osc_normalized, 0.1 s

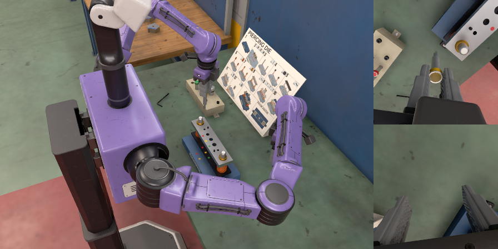R 540 -140 153, 0 0 -100, -81 -59 0, 72. L 391 163 243, 0 1 -100, -85 -53 -1, 19. Base. Camera -37 -735 1077, 26 65 -71, 93 -37 -1

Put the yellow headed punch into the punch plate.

[0.000, 0.000, 0.000, 0.000, 0.000, 0.000, -0.53, -0.036, -0.155, -0.013, 0.000, 0.000, 0.000, 1.00, 0.000, 0.000, 0.000]
